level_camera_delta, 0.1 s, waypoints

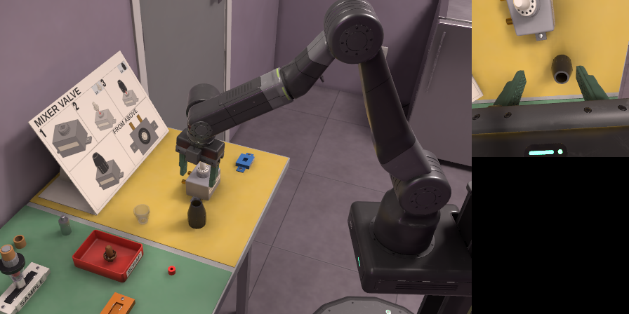R -78 834 969, -9 100 4, 91 9 -41, 72. Camera 965, 1 62 78, 100 -2 0

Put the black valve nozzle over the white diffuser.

R498504470500443491507
